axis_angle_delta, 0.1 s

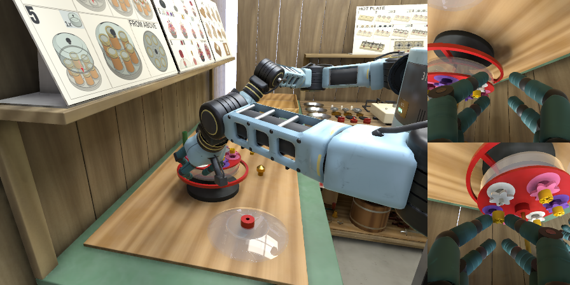R 591 -41 175, 59 32 -74, -46 89 1, 13, tips 18 -15 131, 19 15 131, -19 11 130, -19 -12 130. L 609 152 146, 43 -52 -74, 77 64 0, 24, tips 18 20 131, 19 -20 131, -19 -20 131, -19 21 131. Base. Camera 426 691 427, 23 -90 -36, -97 -24 -1

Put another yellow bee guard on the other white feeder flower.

right position: 0.1 0.7 -0.8; rotation: 0.04 -0.25 0.97 1.3; gripper: 0.0; thumb: 0.0 0.4 -0.1; index: 0.0 -0.6 -0.2; middle: 0.0 -0.2 0.0; ring: 0.0 0.4 -0.1
left position: 0.0 0.0 0.0; gripper: 2.4; thumb: 0.0 0.0 0.0; index: 0.0 0.0 0.0; middle: 0.0 0.0 0.0; ring: 0.0 0.0 0.0
base: 0.0 0.0 0.0
